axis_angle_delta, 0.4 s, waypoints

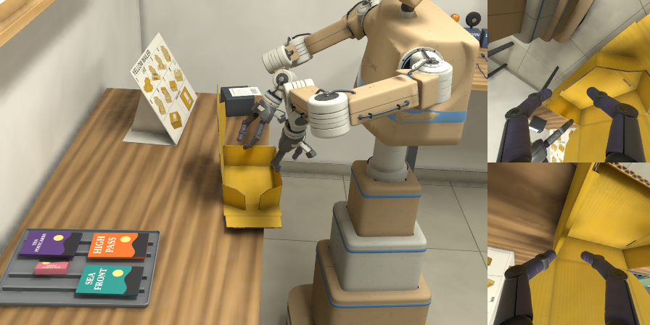R 444 -121 99, 54 16 -83, -27 96 1, 39, tips 0 -29 146, 0 27 147. L 330 63 127, 3 -44 -90, 77 58 -26, 56, tips 0 37 146, 0 -35 147. Base. Camera 596 1700 1048, -7 -87 -49, -100 7 3

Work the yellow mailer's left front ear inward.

right position: 0.0 5.5 1.7; rotation: -0.30 0.59 0.75 19.7; gripper: 4.0; thumb: 0.0 0.0 0.0; index: 0.0 0.0 0.0
left position: -0.3 8.5 -2.3; rotation: -0.38 -0.03 0.93 11.1; gripper: 6.0; thumb: 0.0 0.2 0.0; index: 0.0 -0.3 0.0
base: 0.0 0.0 0.0
